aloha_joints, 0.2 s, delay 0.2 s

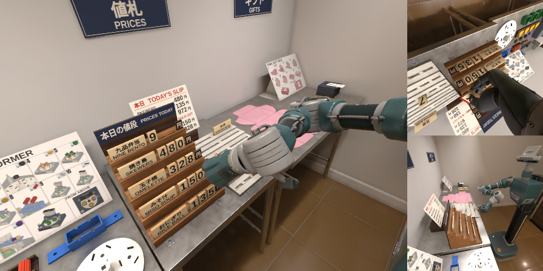R joints 67 19 -82 128 23 -107 -26, 466 22 154, 79 -49 -36, 18 75 -63, 3, tips 15 38 123, 23 56 125, 5 56 124, -10 43 56, -22 42 51. Torso joints 687. Base. Camera 152 292 519, 68 -49 -54, -63 -77 -9
[1.172, 0.338, -1.428, 2.237, 0.402, -1.866, -0.452, 0.04, 0.015, 0.038, 0.123, 0.023, 0.056, 0.125, 0.005, 0.056, 0.124, -0.010, 0.043, 0.056, -0.022, 0.042, 0.051, 0.687, 0.000, 0.000, 0.000]

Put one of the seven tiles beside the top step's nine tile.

[1.167, 0.299, -1.261, 2.150, 0.425, -1.871, -0.311, 0.00, 0.017, 0.052, 0.118, 0.022, 0.048, 0.122, 0.005, 0.051, 0.122, -0.010, 0.043, 0.055, -0.021, 0.042, 0.051, 0.687, 0.000, 0.000, 0.000]
